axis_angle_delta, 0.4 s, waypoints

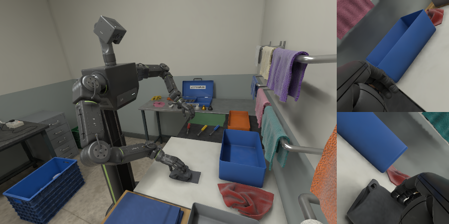R 449 -104 830, 42 -1 -91, 91 0 42, 73, tips 12 -5 104, 18 80 105, 3 81 105, -11 82 102, -23 81 89. L 408 271 972, 16 -6 -99, -93 34 -17, 36, tips 13 -15 105, 18 -64 105, 4 -64 105, -11 -64 102, -23 -65 92. Base. Camera 701 -718 1447, -38 84 -38, 92 38 -9

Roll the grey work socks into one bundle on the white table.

right position: 0.9 -0.1 -0.7; rotation: -0.01 -1.00 0.01 5.9; gripper: 5.8; thumb: 0.1 0.9 0.1; index: 0.0 -0.8 0.0; middle: 0.0 -0.8 0.0; ring: 0.0 -0.6 0.0; little: 0.0 -0.7 0.3
left position: 0.0 0.0 0.0; rotation: 0.82 0.57 -0.07 0.1; gripper: 3.6; thumb: 0.0 0.1 -0.1; index: 0.0 0.0 0.0; middle: 0.0 0.0 0.0; ring: 0.0 0.0 0.0; little: 0.0 0.0 0.0
base: 0.0 0.0 0.0
